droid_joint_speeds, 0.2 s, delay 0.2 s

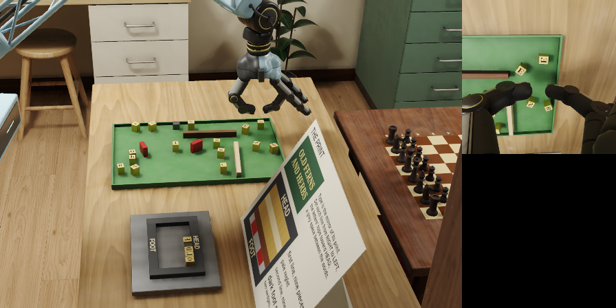R joints -31 49 2 79 -5 49 29, 750 424 78, 6 0 -100, 99 11 6, 18, tips 0 -22 158, 30 124 157, 0 19 160, -30 122 159. Torso joints 514. Camera 698 -1245 1030, -1 84 -55, 100 3 3

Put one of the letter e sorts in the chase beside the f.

[0.02, 0.05, 0.07, -0.07, -0.07, 0.03, 0.06, 0.88, 0.000, 0.000, 0.000, 0.000, 0.000, 0.000, 0.000, 0.000, 0.000, 0.000, 0.000, 0.000, -0.002]
